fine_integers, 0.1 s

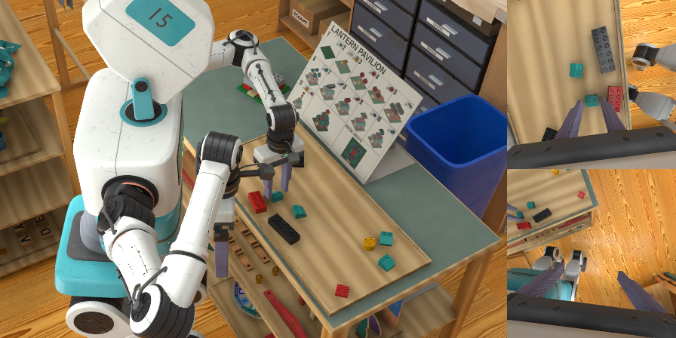R 240 -260 1063, 0 0 -100, 0 -100 0, 128. L 384 149 790, 0 0 -100, -88 -48 0, 41. Base. Camera 251 -1136 2146, 4 71 -70, 100 -2 3
23956,-25999,106286,-31408,11,10,12800,38372,14945,78957,27035,-15975,-17,4143,0,0,0

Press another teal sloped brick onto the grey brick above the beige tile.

23956,-25994,106287,-31409,10,10,12800,38347,14942,78017,27027,-15977,2,3758,-1,0,-1
